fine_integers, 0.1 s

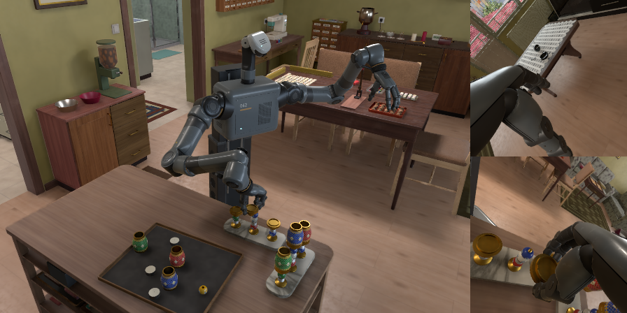R 508 -246 179, 0 0 -100, -22 98 0, 47, tips 17 14 124, 26 78 125, 6 77 125, -14 43 56. L 423 462 449, 0 0 -100, -100 0 0, 96, tips 17 13 122, 29 -106 123, 6 -107 125, -18 -107 121. Camera 1442 -857 1020, -76 43 -49, 49 87 2
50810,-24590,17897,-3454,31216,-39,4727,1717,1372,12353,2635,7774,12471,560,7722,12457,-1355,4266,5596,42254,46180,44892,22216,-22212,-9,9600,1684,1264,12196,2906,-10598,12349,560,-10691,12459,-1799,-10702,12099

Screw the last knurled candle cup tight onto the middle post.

49078,-22763,18484,-5892,30848,-38,3238,1859,3464,11968,2540,6639,12294,560,6708,12176,-1345,4271,5588,42259,46203,44870,22211,-22212,-4,9600,1684,1264,12196,2906,-10598,12349,560,-10691,12459,-1799,-10702,12099
